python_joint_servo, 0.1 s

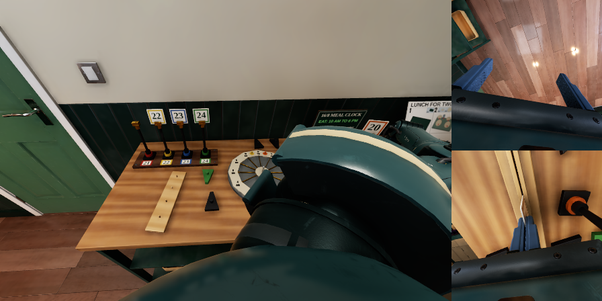R joints 105 131 -107 42 -92 79 -127, -134 -771 85, 1 0 -100, 64 -77 1, 1. L joints -30 79 54 122 94 -115 32, 291 438 286, 0 0 -100, -12 99 0, 110. Torso joints 432. Base. Head -53 40. Camera 81 -68 570, 46 -61 -64, -80 -60 0
right.servo_j([1.835, 2.289, -1.870, 0.740, -1.605, 1.375, -2.214])
right.gripper.move(0.001)
left.servo_j([-0.518, 1.374, 0.946, 2.134, 1.643, -2.014, 0.562])
left.gripper.move(0.110)
torso.move(0.432)
base.move(0.000, 0.000, 0.000)
head.move(-0.924, 0.699)

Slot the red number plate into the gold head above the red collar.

right.servo_j([1.704, 2.310, -1.742, 0.817, -1.575, 1.454, -2.179])
right.gripper.move(0.000)
left.servo_j([-0.518, 1.374, 0.946, 2.133, 1.644, -2.014, 0.562])
